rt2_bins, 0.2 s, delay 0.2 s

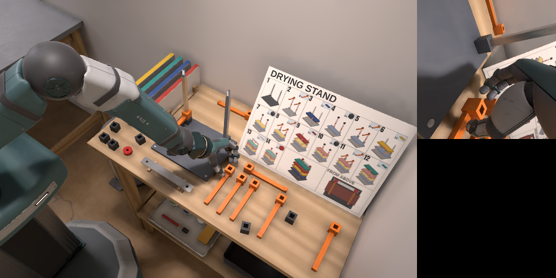R 423 524 33, 50 0 -87, 0 100 0, 46, tips 16 16 124, 24 76 125, 6 77 125. Base. Camera 676 39 874, -34 51 -79, 82 57 1

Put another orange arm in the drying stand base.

0 128 128 127 128 128 128 135 128 128 128 128 128 128 128 128 128 128 128 128
